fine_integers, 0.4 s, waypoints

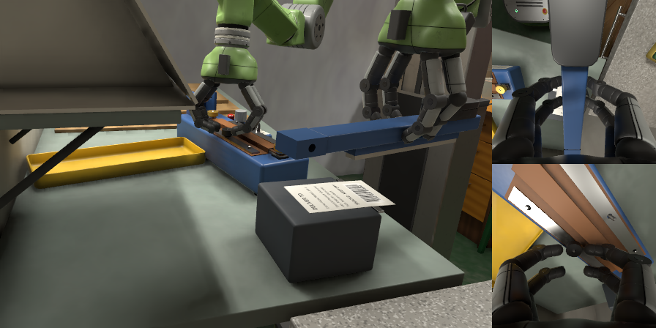R 567 95 74, 11 12 -99, -72 69 0, 28, tips 19 -22 131, 18 22 131, -18 22 130, -18 -21 130. L 483 396 160, 0 0 -100, 1 100 0, 29, tips 19 22 146, 18 -22 145, -18 -22 146, -18 22 146. Base. Camera 926 731 292, -50 -79 -35, -85 52 5
56685,9510,7424,-11753,27474,989,2752,1870,-2190,13069,1842,2162,13068,-1842,2166,13021,-1842,-2109,13030,48293,39573,15977,118,31408,-31,2881,1861,2237,14590,1842,-2244,14549,-1842,-2249,14556,-1842,2238,14589,0,0,0

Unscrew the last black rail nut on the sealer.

57270,7913,7433,2641,29586,-209,2777,1869,-2243,13068,1842,2133,13025,-1842,2187,13031,-1842,-2100,13046,48275,39558,16100,117,31402,-18,1424,1865,-1047,12988,1842,2358,11646,-1742,2328,11573,-1742,-2261,11891,7,-2,1
